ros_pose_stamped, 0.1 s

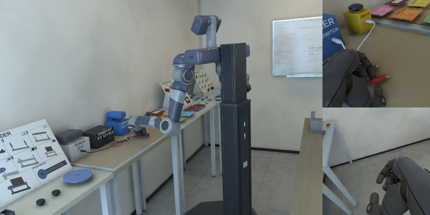R 263 -734 185, 68 -19 -71, -27 -96 0, 10, tips 17 29 106, 18 65 108, 6 43 74, -10 40 66, -21 39 59. L 481 159 1, -10 -55 -83, -92 36 -13, 9, tips 18 -29 107, 18 -65 108, 6 -43 74, -10 -40 66, -21 -39 59. Base. Camera -1038 1552 610, 68 -70 -20, -72 -69 -7
right_pose: {position: {x: 0.2635, y: -0.7343, z: 0.1854}, orientation: {x: 0.917, y: -0.124, z: 0.376, w: 0.052}}
right_gripper: {position: 0.0099}
right_thumb: {thumb_x: 0.0174, thumb_y: 0.0294, thumb_z: 0.1061}
right_index: {index_x: 0.0177, index_y: 0.0650, index_z: 0.1076}
right_middle: {middle_x: 0.0062, middle_y: 0.0435, middle_z: 0.0741}
right_ring: {ring_x: -0.0097, ring_y: 0.0402, ring_z: 0.0663}
right_little: {little_x: -0.0210, little_y: 0.0391, little_z: 0.0595}
left_pose: {position: {x: 0.4810, y: 0.1594, z: 0.0013}, orientation: {x: 0.523, y: -0.801, z: 0.211, w: 0.200}}
left_gripper: {position: 0.0095}
left_thumb: {thumb_x: 0.0176, thumb_y: -0.0295, thumb_z: 0.1067}
left_index: {index_x: 0.0178, index_y: -0.0647, index_z: 0.1075}
left_middle: {middle_x: 0.0063, middle_y: -0.0432, middle_z: 0.0740}
left_ring: {ring_x: -0.0095, ring_y: -0.0398, ring_z: 0.0660}
left_little: {little_x: -0.0212, little_y: -0.0391, little_z: 0.0593}
base: {forward: 0.0000, left: 0.0000, turn_left: 0.000}

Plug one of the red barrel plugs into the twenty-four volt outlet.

right_pose: {position: {x: 0.2634, y: -0.7343, z: 0.1853}, orientation: {x: 0.917, y: -0.123, z: 0.376, w: 0.053}}
right_thumb: {thumb_x: 0.0175, thumb_y: 0.0293, thumb_z: 0.1061}
right_index: {index_x: 0.0179, index_y: 0.0653, index_z: 0.1076}
right_middle: {middle_x: 0.0064, middle_y: 0.0438, middle_z: 0.0737}
right_ring: {ring_x: -0.0098, ring_y: 0.0401, ring_z: 0.0659}
right_little: {little_x: -0.0208, little_y: 0.0390, little_z: 0.0595}
left_pose: {position: {x: 0.4724, y: 0.1628, z: -0.0010}, orientation: {x: 0.522, y: -0.802, z: 0.208, w: 0.201}}
left_gripper: {position: 0.0097}
left_thumb: {thumb_x: 0.0176, thumb_y: -0.0290, thumb_z: 0.1069}
left_index: {index_x: 0.0172, index_y: -0.0648, index_z: 0.1076}
left_middle: {middle_x: 0.0062, middle_y: -0.0432, middle_z: 0.0741}
left_ring: {ring_x: -0.0095, ring_y: -0.0398, ring_z: 0.0661}
left_little: {little_x: -0.0212, little_y: -0.0391, little_z: 0.0590}
base: {forward: 0.0000, left: 0.0001, turn_left: 0.000}
